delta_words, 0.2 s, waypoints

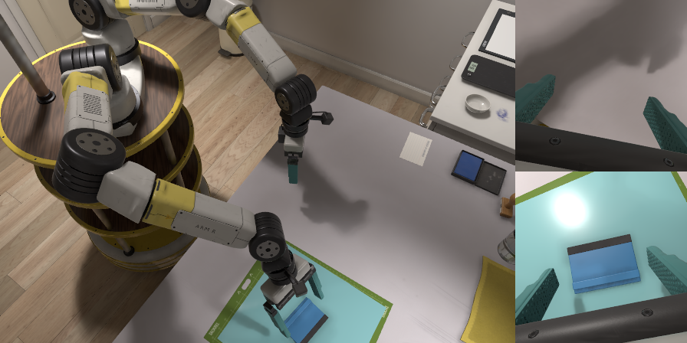R 100 889 215, 33 88 -33, -70 0 -71, 110. L 106 845 619, 8 100 -2, -18 -1 -98, 110. Camera 1699, 0 82 57, 100 1 0

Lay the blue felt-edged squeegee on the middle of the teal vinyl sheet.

R left 31 up 62 away 32 tipaway 0 L right 0 tipaway 0
